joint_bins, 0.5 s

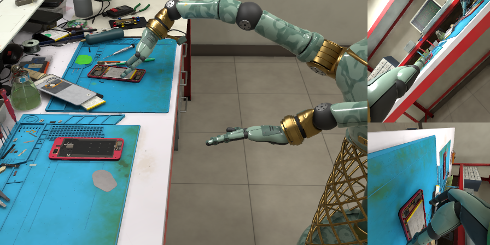R joints 135 42 -59 44 -105 62 43, 421 -587 790, 39 -56 -73, 82 57 0, 57, tips 13 -9 104, 13 85 105, 5 37 62. L joints 118 4 63 92 44 30 -91, 467 -126 749, 32 -29 -90, -67 60 -44, 23, tips 47 -87 62, 22 -117 85, 3 -129 86. Torso joints 402. Camera 1129 410 1401, -56 -62 -55, -73 68 -1

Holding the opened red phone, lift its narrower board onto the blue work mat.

126 128 134 142 134 120 113 181 128 128 128 128 128 128 128 128 128 128 128 128 128 128 128 128 75 128 128 128 128 128 128 128 128 128 128
